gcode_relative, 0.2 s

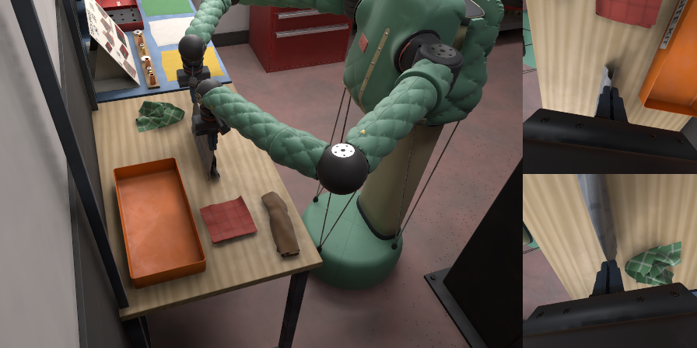R 730 -166 997, 0 0 -100, 100 1 0, 3. L 730 96 997, 0 0 -100, 100 0 0, 2. Base. Camera 966 1176 2011, -25 -65 -72, -95 31 5

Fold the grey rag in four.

T1 G91 G1 X10.9 Y1.6 Z8.4 A0.0 B0.0 C0.0 S0.0
T2 G91 G1 X10.6 Y1.7 Z8.6 A0.0 B0.0 C0.0 S0.1
